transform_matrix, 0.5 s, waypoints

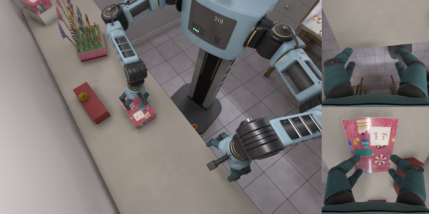R 492 -93 957, 13 -11 -99, 96 -22 15, 65, tips 19 -41 132, 19 40 131, -19 40 131, -19 -40 131. L 489 338 1113, 0 0 -100, -36 -93 0, 100, tips 19 58 131, 19 -58 131, -19 -58 131, -19 58 131. Base. Camera 683 261 1680, -31 -30 -90, -67 75 -2
right matrix: 0.234 0.964 0.130 0.492 0.969 -0.220 -0.110 -0.093 -0.078 0.152 -0.985 0.957; gripper: 0.065; thumb: 0.019 -0.041 0.132; index: 0.019 0.040 0.131; middle: -0.019 0.040 0.131; ring: -0.019 -0.040 0.131
left matrix: 0.932 -0.363 0.003 0.489 -0.363 -0.932 -0.003 0.338 0.004 0.002 -1.000 1.113; gripper: 0.100; thumb: 0.019 0.058 0.131; index: 0.019 -0.058 0.131; middle: -0.019 -0.058 0.131; ring: -0.019 0.058 0.131
base: 0.000 0.000 0.000

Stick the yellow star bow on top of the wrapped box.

right matrix: 0.368 0.920 0.138 0.495 0.929 -0.355 -0.106 -0.106 -0.049 0.167 -0.985 0.988; gripper: 0.053; thumb: 0.019 -0.033 0.131; index: 0.019 0.027 0.130; middle: -0.019 0.027 0.130; ring: -0.019 -0.027 0.130
